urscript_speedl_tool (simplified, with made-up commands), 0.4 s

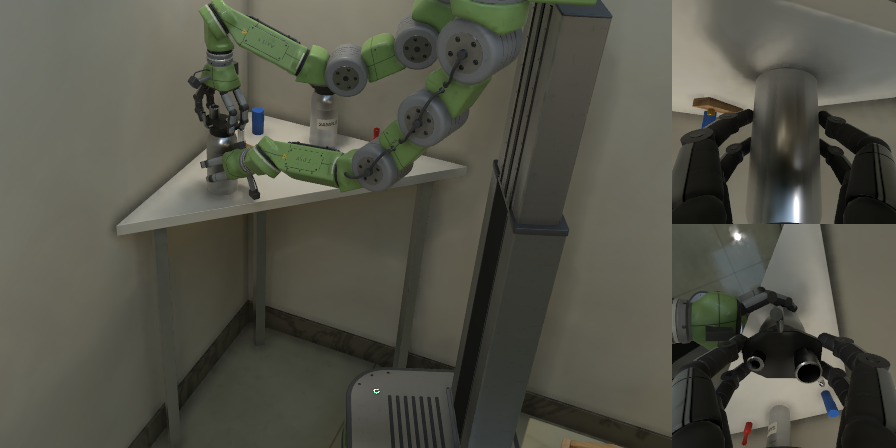R -219 932 1770, 0 100 0, -77 0 64, 80, tips 18 -50 147, 18 46 147, -18 45 147, -18 -49 147. L -214 1058 1765, -49 53 69, -82 0 -58, 67, tips 19 43 147, 18 -40 146, -18 -40 146, -18 43 146. Base. Camera 1942, 3 57 82, 100 -6 0

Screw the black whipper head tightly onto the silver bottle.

right: speedl(in_tool([0.002, 0.001, -0.003, -0.02, 0.01, 0.02]), a=5)
right: rq_move(95)
right: set_thumb([0.002, -0.043, 0.002])
right: set_index([-0.005, 0.072, 0.011])
right: set_middle([-0.005, 0.069, 0.011])
right: set_ring([-0.005, -0.081, 0.011])
left: speedl(in_tool([0.000, 0.000, 0.000, 0.00, 0.00, 0.00]), a=5)
left: rq_move(149)
left: set_thumb([0.000, 0.000, -0.002])
left: set_index([0.003, -0.001, 0.002])
left: set_middle([0.003, -0.001, 0.000])
left: set_ring([0.000, 0.000, 0.000])
set_base([0.000, 0.000, 0.000])
